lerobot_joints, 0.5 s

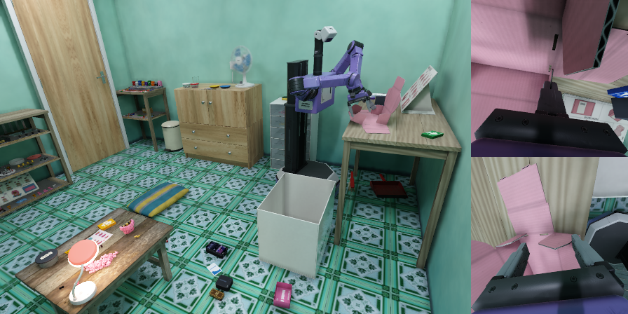R joints 147 70 48 131 -55 -87 -29, 435 -235 500, 32 11 -94, -88 -32 -34, 85. L joints 149 -3 54 115 -60 -73 143, 450 2 478, 62 22 -75, -35 94 -1, 2. Torso joints 547. Base. Camera 871 -1907 950, -60 69 -40, 77 64 -7
{"right_j1.pos": 146.7, "right_j2.pos": 70.3, "right_j3.pos": 48.3, "right_j4.pos": 130.8, "right_j5.pos": -54.9, "right_j6.pos": -86.8, "right_j7.pos": -29.3, "right_grip.pos": 90, "left_j1.pos": 148.9, "left_j2.pos": -3.3, "left_j3.pos": 54.5, "left_j4.pos": 115.1, "left_j5.pos": -60.1, "left_j6.pos": -72.6, "left_j7.pos": 143.3, "left_grip.pos": 2, "t1.pos": 547.2, "forward.pos": 0.0, "left.pos": 0.0, "turn_left.pos": 0.0}

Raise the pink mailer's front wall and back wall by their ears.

{"right_j1.pos": 140.9, "right_j2.pos": 57.7, "right_j3.pos": 51.7, "right_j4.pos": 117.8, "right_j5.pos": -46.6, "right_j6.pos": -87.0, "right_j7.pos": -33.0, "right_grip.pos": 79, "left_j1.pos": 146.7, "left_j2.pos": -2.8, "left_j3.pos": 53.8, "left_j4.pos": 114.1, "left_j5.pos": -60.2, "left_j6.pos": -71.6, "left_j7.pos": 141.5, "left_grip.pos": 1, "t1.pos": 546.8, "forward.pos": 0.0, "left.pos": 0.0, "turn_left.pos": 0.0}
